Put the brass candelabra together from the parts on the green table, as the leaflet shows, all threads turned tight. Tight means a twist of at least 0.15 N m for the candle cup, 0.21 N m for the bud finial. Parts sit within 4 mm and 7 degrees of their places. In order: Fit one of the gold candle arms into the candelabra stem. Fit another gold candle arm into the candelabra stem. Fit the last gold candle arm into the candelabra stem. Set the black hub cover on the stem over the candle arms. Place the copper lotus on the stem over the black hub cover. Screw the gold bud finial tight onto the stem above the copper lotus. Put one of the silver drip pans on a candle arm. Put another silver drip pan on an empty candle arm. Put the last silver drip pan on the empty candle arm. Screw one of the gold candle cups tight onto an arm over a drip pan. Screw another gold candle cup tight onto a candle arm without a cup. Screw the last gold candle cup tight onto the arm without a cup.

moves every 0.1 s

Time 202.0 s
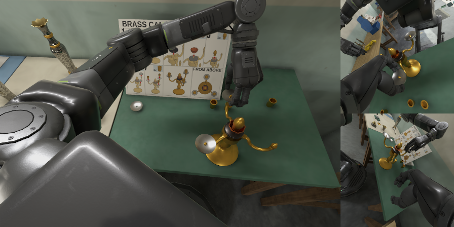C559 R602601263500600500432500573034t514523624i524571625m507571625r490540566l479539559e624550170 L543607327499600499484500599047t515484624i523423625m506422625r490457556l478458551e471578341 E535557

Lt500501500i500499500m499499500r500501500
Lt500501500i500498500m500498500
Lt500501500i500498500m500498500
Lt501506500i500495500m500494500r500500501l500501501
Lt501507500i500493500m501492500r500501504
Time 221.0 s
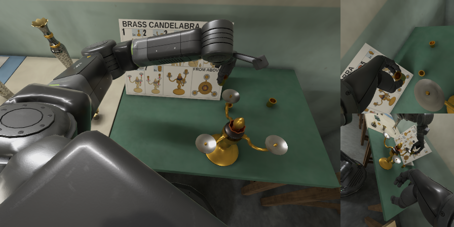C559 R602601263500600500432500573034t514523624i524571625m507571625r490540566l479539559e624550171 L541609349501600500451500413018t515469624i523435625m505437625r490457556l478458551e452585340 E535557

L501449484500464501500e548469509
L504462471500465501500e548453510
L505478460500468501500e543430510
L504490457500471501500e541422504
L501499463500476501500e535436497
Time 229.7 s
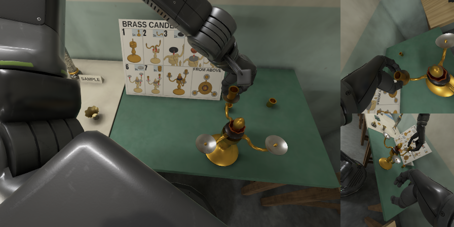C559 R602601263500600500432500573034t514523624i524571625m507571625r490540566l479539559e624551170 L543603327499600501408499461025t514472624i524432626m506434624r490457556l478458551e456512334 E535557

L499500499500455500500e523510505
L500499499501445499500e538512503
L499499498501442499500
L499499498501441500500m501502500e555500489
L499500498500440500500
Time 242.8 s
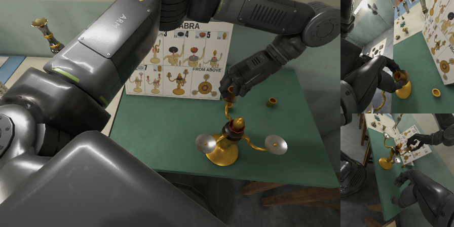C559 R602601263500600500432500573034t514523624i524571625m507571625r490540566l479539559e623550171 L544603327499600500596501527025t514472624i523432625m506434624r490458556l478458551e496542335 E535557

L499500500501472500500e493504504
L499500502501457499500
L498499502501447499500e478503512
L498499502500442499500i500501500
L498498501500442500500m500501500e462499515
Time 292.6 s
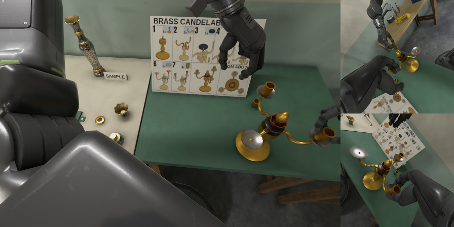C559 R596602292500600500464500593020t514530624i524565626m506564625r490542556l478541551e627532198 L539584329500600500416500554036t515479624i524427626m506428625r490460566l478461559e444523339 E535557

R498500498500534500500e502508498
R498500498500535500500e504517503
R499500499500540499500e505522512
R499500499499548499500
R498499499500554500500
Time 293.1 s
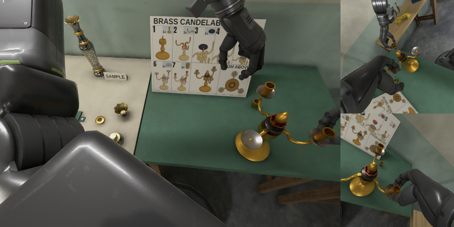C559 R596603292499600500533501594020t514530624i524565626m506564625r490542556l478541551e628538202 L539584329500600500416500554036t515479624i524427626m506428625r490460566l478461559e444523339 E535557

R498499500500556500500
R498500500500558500500
R499500500499558499500e483488562
R499500500499559499500t504513497r500501499l500501499
R499499500498558500500e477489553
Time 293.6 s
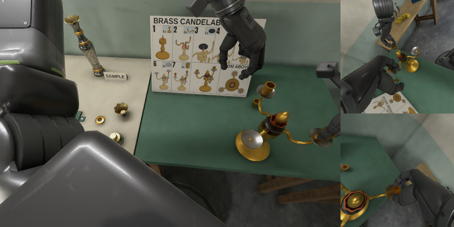C559 R596602292500600501596500528020t514529624i524564625m506563625r490542556l478541551e623535227 L539583329500600500416500554036t515479624i524427626m506428625r490460566l478461559e444523339 E535557

R498500499499558500500e473481547
R499499499499558500500e470472540
R499499500499553500500t502507498i499496499m500497499e472475532
R499499500499543500500t499500500i500499500m500499500e478483523
R499499500499528500500t500499500i500501500m500501500
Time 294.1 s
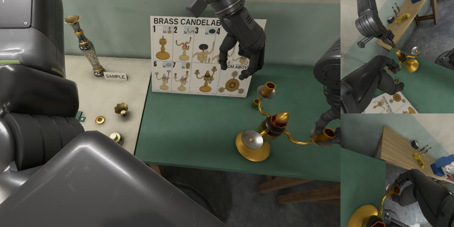C559 R596603292500600500583500444021t514528624i524564626m506564625r490543555l478542550e611526244 L539584329500600500416500554036t515479624i524427626m506428625r490460566l478461559e445523339 E535557

R499499499500514501500t500498500i500502500m500501500
Rt501498500i500502500m500502500
Rt501497500i500503500m500502500
hold
Rt500499500r500500501l500500501
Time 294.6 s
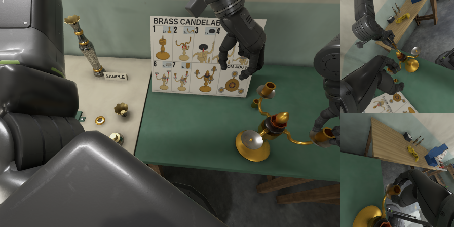C559 R596603292500600500575500434028t514525625i524568626m506567626r490543555l478542550e609525245 L539584329500600500416500554036t515479624i524427626m506428625r490460566l478461559e444523339 E535557

R500499499500498500500r500500503l500498504
R500500499500489500500t500501500r500497505l501497504
R500500499500477500500t501501500r500498506l501499503
R500499498500462500500r500499503l501500502e506491485
R500498498501451500500i499499500r500500502l500500502
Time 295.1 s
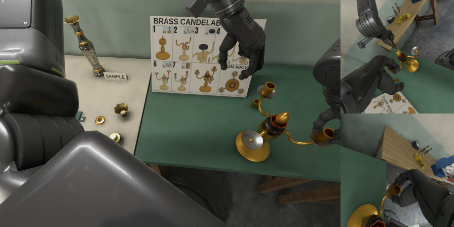C559 R596603292499600500590500457027t515525625i524568626m506568626r490540562l479540555e611524242 L539584329500600500416500554036t515479624i524427626m506428625r490460566l478461559e444523339 E535557

R500498498501444500500r500500502e514490468
R500499498500443500500l500500502
R500499498500443500500r500500502e520499455
R500500498500443500500r500500502l500500502
R500499499501442501500r500500502
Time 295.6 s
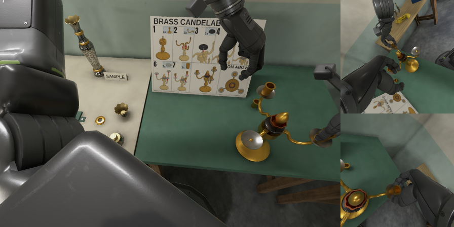C559 R596603292500600499587501549027t515525625i523568626m506568626r490540564l478540558e619522223 L539584329500600500416500554036t515479624i524427626m506428625r490460566l478461559e444524339 E535557

R500499499501444501500e522524440
R501499499501446500500l501500501
R501499498501448500500
R501499499501454501500e503507469
R500499500501460501500
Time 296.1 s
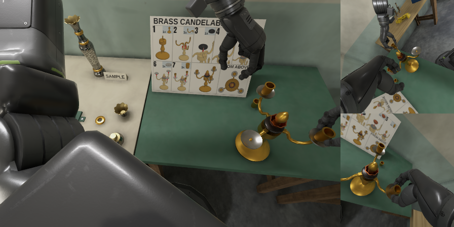C559 R596603292500600499517501598027t515525625i523568626m506568626r490540566l479539559e626530200 L539584329500600500416500554036t515479624i524427626m506428625r490460566l478461559e444523339 E535557

R500499500500464500500
R500498500501465500500e504515492
R500498500501464500500e507529495
R500499500501464500500e508535500
R500499499500462500500
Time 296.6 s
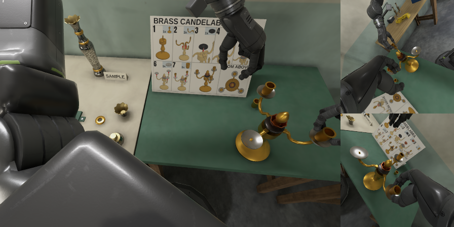C559 R596603292500600500464500593027t515525625i523568626m506568626r490540566l479539559e628539197 L539584329500600500416500554036t515479624i524427626m506428625r490460566l478461559e444523339 E535557

R500499499500457500500
R499500500500452500500
R498499501501447500500e499511539
R498499500501444500500
R498499500501442500500
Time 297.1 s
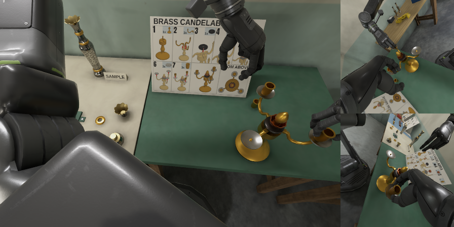C559 R596603292500600500406500533027t515525625i523568626m506568626r490540566l479539559e628546212 L539584329500600500416500554036t515479624i524427626m506428625r490460566l478461559e444523339 E535557

R498498500500442500500e489505551
R499499500500442500500e485501552
R499499500500443500500
R499499500500442499500e480497546
R499500499500442499500t500503500i500497500m500497500e480493540
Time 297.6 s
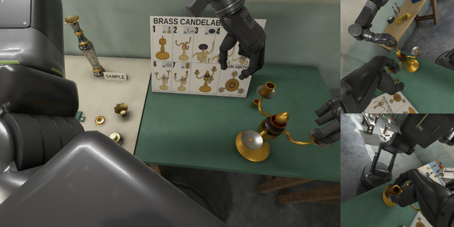C559 R596602292498600500413499450027t515525625i523568626m506568626r490540566l479539559e621548234 L539583329500600500416500554036t515479624i524427626m506428625r490460566l478461559e444523339 E535557

R499499499500442499500t500506500i500494500m500494500e479481534
R499499499500443499500i500494500m500494500
R499498499501451499500t500502499i500498499m500499499
R500499499500465499500t500507498i499496498m500498498r500500499l500500499
R500499499500488499500t500512496i499493497m500496497r500500497l500500497
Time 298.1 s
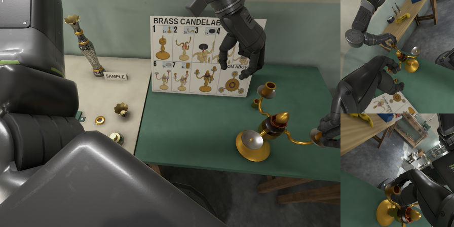C559 R595603292499600500489499401022t516528625i524565626m506564625r490540566l479539559e614543246 L539583328500600500416500554036t515479624i524427626m506428625r490460566l478461559e444523339 E535557

R500499499500512499500t500514496i499492498m500495498e501499498
R501499499501535499500m500495498r500500497
R501499499500549500500r500500497l501501498e511503483
R501499499500556500500l501501498
R500499499500557500500r500500497l500501498e517502469
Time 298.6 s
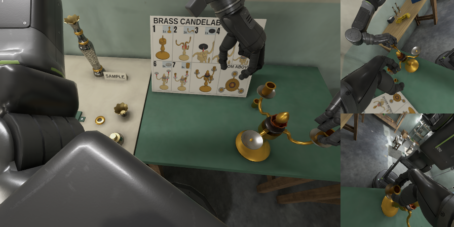C559 R596603292500600499439499420020t514529624i524565626m506564625r490540561l479540555e618544240 L539583328500600500416500554036t515479624i524427626m506428625r490460566l478461559e444523339 E535557

R500499498500557500500
R500498498500557500500r500501497l500500498
R500499498500557500500e517499453
R500499498500558500500t503512497l500501498
R499499498500557500500r499501498e511493449
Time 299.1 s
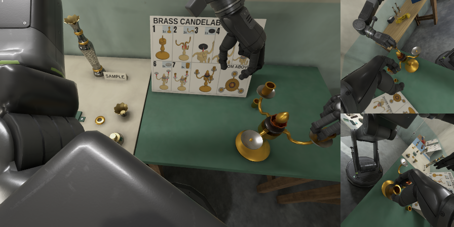C559 R596603292500600499400500504020t514529624i524564626m506564625r490541557l479541552e626544219 L539583329500600500416500554036t515479624i524427626m506428625r490460566l478461559e444523339 E535557

R499499498500557499500
R499499498500555499500e503487455
R499499498501553499500
R499499498501547500500
R498498499501540500500e496480482
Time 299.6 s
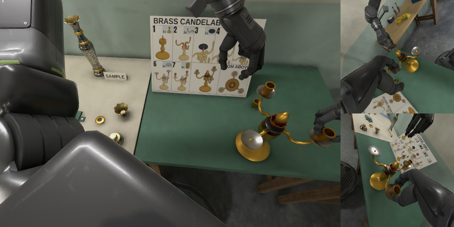C559 R596603292499600500441500581020t514529624i524564626m506564625r490542556l478542551e628538200 L539584329500600500416500554036t515479624i524427626m506428625r490460566l478461559e444523339 E535557

R498499499500535500500
R498499498499534499500e496482495
R498499498499534499500t504513497r500501499l500500499e499496498
R498499499499534499500e503510500
R498499499500535499500e504519506
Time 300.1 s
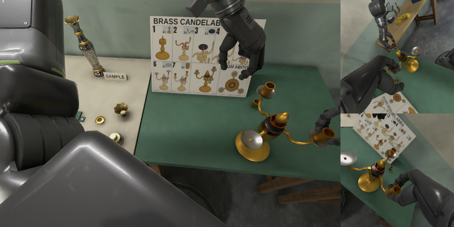C559 R596603292498600499496501600020t514529624i524564626m506564625r490542556l478542551e627534197 L539584329500600500416500554036t515479624i524427626m506428625r490460566l478461559e444523339 E535557

R498499499500542498500e505520515
R498499499499549498500
R498499500499555498500i498491497
R498499500499557498500
R498499501500558498500e488490560
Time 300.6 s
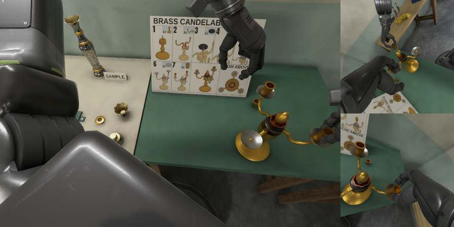C559 R596603292498600500569501572020t515530624i524565626m506564625r490543555l478542550e627538212 L539584329500600500416500554036t515479624i524427626m506428625r490460566l478461559e444523339 E535557

R498499500499558498500e482488562
R498499500499557498500e479488557
R498499501499557499500e475485552
R499499501499558499500e472480546
R499499500498557499500t504511497i499493498m500496499e470476540
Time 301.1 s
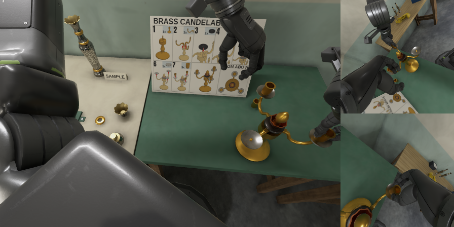C559 R596603292498600501600502494020t515529624i523565625m506564625r490543555l478542550e617531237 L539584329500600500416500554036t515479624i524427626m506428625r490460566l478461559e444523339 E535557

R499499500498549499500t502505499i500497500m500498500e473479531
R499498501499538499500t500499500i500501500m500501500e480485521
R500499500500523499500
R500499500t500498500i499501499m500501499
Rt500497500i500502500m500501500
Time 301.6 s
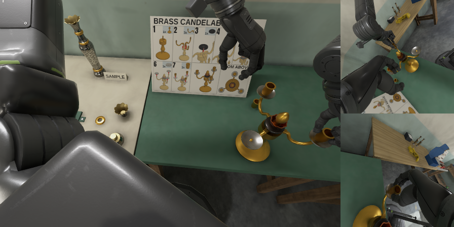C559 R596603292500600500575501434023t515528624i524567625m506566625r490543555l478542550e609526245 L539584329500600500416500554036t515479624i524427626m506428625r490460566l478461559e444523339 E535557

R499498499499500500500i500502500m500501500
Rm500501500
hold
R500499499500496500500i500499500
R500500499501486500500
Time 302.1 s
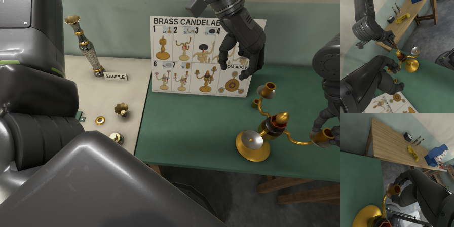C559 R595603292499600499576500435027t515526624i524569625m506568625r490543555l478542550e609526246 L539584329500600500416500554036t515479624i524427626m506428625r490460566l478461559e444523339 E535557

R500499498501472500500
R500499498501456500500e508490481
R500498498500446500500
R500499498500441500500
R501499498500441500500e520496456
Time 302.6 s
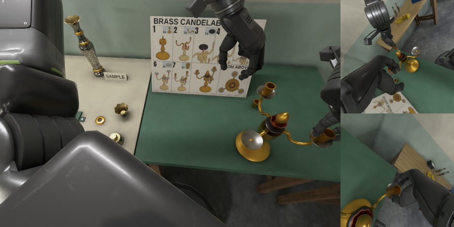C559 R596603292500600499600500501027t515526624i524568626m506568625r490543555l478542550e614522235 L539584329500600500416500554036t515479624i524427626m506428625r490460566l478461559e444523339 E535557

R501499498501440500500r500500501
R500498499501441500500m500499500l500500501
R500499498501440501500r500497503l501499504e524523437
R500499498500442500500m500500501r500498506l500499503
R501499498501447500500m500501500
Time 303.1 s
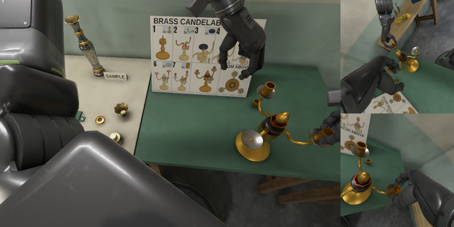C559 R595603292500600499553501585027t515526624i524568626m506568625r490540559l478541553e625528209 L539584329500600500416500554036t515479624i524427626m506428625r490460566l478461559e444523339 E535557

R501499499501452501500l500500502
R500499500501456501500m500500499r500500502e502504475
R500499500501461500500r500500501
R500498501501464500500m500499500e503511492
R501499500500464500500l501499501e507527494
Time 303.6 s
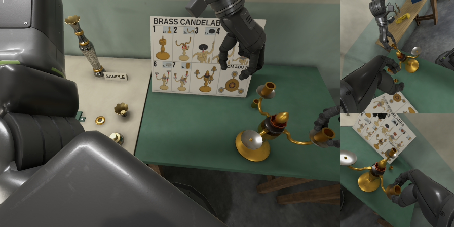C559 R596603292500600500490500600027t515526624i524568626m506568625r490540563l478541555e626532198 L539584329500600500416500554036t515479624i524427626m506428625r490460566l478461559e444523339 E535557

R501499500500463500500r500500501l501499502e508536500
R500499499501462500500r500500502l501499503e507537506
R499499500501459500500r500500502e505536514 Le500500500
R499499500500451500500m500501500r500500502
R499499500500444500500t500504500i500496500m500497500l500500501
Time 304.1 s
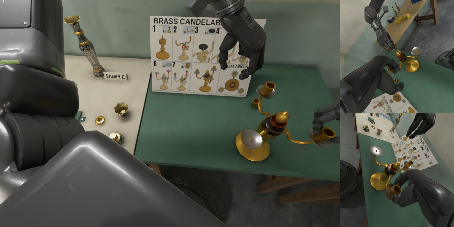C559 R596603292500600499426500568027t515526624i524568626m506567625r490540565l479539558e629548202 L539583329500600500416500554036t515479624i524427626m506428625r490460566l478461559e444523339 E535557

R498499500501440500500t500505500i500499500m500496500r500500501
R498499500501443501500t500505500m500496500
R499499499500453500500t500502500i500497500m501500500e492503542
R499498499500469500500t500507498i500495499m500499499r500500499
R499498499500495499500t500512496i499493498m500497498r500500497l500500497
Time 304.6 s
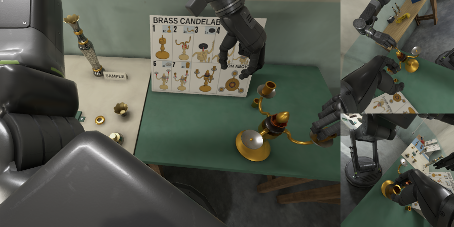C559 R596602292499600500400499492022t515529625i524566626m507565625r490540566l479539559e626551221 L539583328500600500416500554036t515479624i524427626m506428625r490460566l478461559e444523339 E535557

R499499499500520499500t500512496m499495498l501500497
R500499498500542499500t500509498i499496499m500497499r500500497e507494464
R500499498500554500500t501508498r500500497l501501498
R500498498500558500500t502509498l500500498
R499499499500557500500t502510497i499494498m500496498r500500497l500500498e502488458
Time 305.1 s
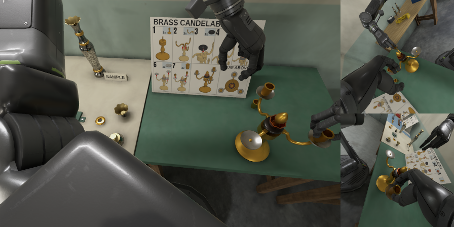C558 R596604292500600499415500553020t514530624i524565626m506565625r490540561l479540555e629550206 L539584329500600500416500554036t515479624i524427626m506428625r490460566l478461559e444524339 E535557

R499499499500551500500t502511497m500495498l500500498 Le500504501
R499499499501546500500r500501497l500501498e499483478
R499499499501542500500t502508498i499496499m500497499l500501498
R499498499500541500500r500501498l500501498
R499499499499541500500r500501498e500498500
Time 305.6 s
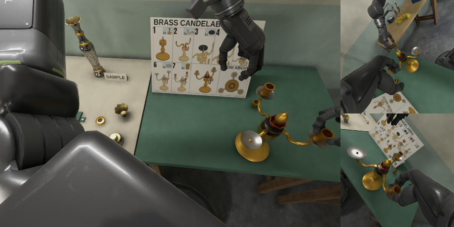C558 R596604292500600500476500597020t514530624i524565625m507565625r490541558l478541552e629544196 L539584329500600500416500554036t515479624i524427626m506428625r490460566l478461559e444524340 E535557

R499499499499542500500t503508498l500501499e501509508 Le501502500
R499499500500547499500e502523518
R499498500500551499500t503506499i499496499r500501500
R500499500501547500500t501502500i500499500m500498500
R499498500501536500500t501499500i500501500m500501500r500499500l500499500
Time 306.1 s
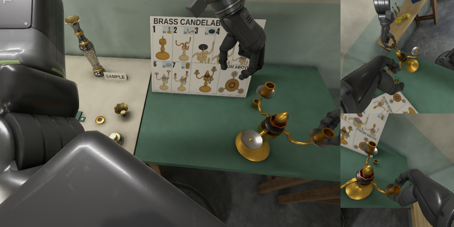C559 R596603292499600500549500587021t512529624i524565625m507565625r490542556l478542551e629549205 L539584329500600500416500554036t515479624i524427626m506428625r490460566l478461559e444524339 E535557

R499499500500521499500t501499500m500502500r500499500
R499499500499509499500t501499500i500502500m500502500
hold
Ri500501500m500499500
Rm500499500
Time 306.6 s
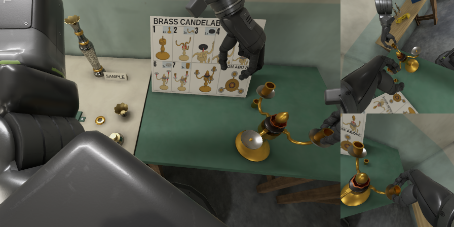C559 R596603292500600500565500576025t513527624i524568625m507567625r490541556l478541551e629549210 L539584329500600500416500554036t515479624i524427626m506428625r490460566l478461559e444524339 E535557

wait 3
R499498499
Rt502505500i500495500m500496500r500499510l501498509
hold
Rt502500500i500494500m500501500
Rt502507498i499497499m499498499r499500502l500500501
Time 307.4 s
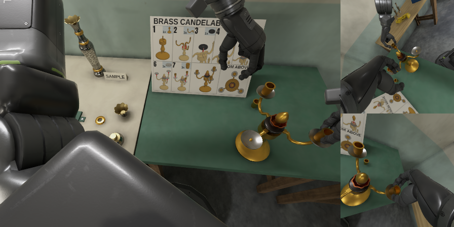C559 R596603292500600500564500576022t513528625i525565626m507565625r490540566l479539559e629549210 L539584329500600500416500554036t515479624i524427626m506428625r490460566l478461559e444524339 E535557

Rt503520494i498492497m499492497r500500498l500501498
Rt503525492i498489496m499489496r500500497l501500497
R499499499501503500500t503523492r500500497l501501497
R499499499500508500500t504523492i498488496m500489496r500500497
R499499500500515500500r500500497l500500498
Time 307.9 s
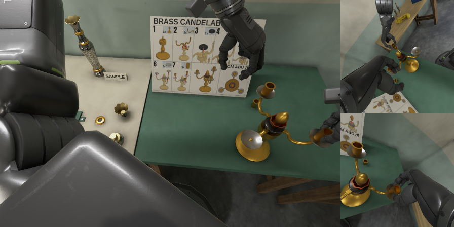C559 R596603292500600500568500574019t513531624i525565625m506565625r490540562l479540556e629549211 L539584329500600500416500554036t515479624i524427626m506428625r490460566l478461559e444524339 E535557

R499499500500521500500t505525491i497487496m500488496r500500497l500500498
R499499500500525500500t506528489i497485495m499487494r500500497l500500498
R499499500500527500500t508531487i497484494m499485493r500501497l500501498
R500499499500527500500t510531487l500501498e492499528
R499499499500527500500i497485495r500501498l500501498e491489527
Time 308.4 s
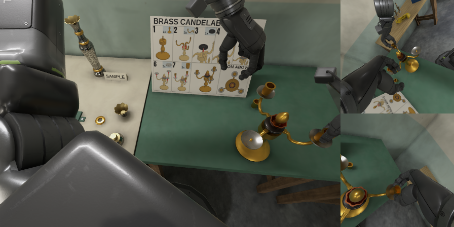C559 R596603292499600500589500546017t508531623i524563625m505564625r490540558l479540553e626549223 L539584329500600500416500554036t515479624i524427626m506428625r490460566l478461559e444524339 E535557

R500499499499525500500t513530488l500501498e490482525
R500499499499520500500e491480519
R500499498500514500500t515529488i497486495m500486494r499501499
Rt516528489i497487495
Rt516527490i497488496m500487495r499501499
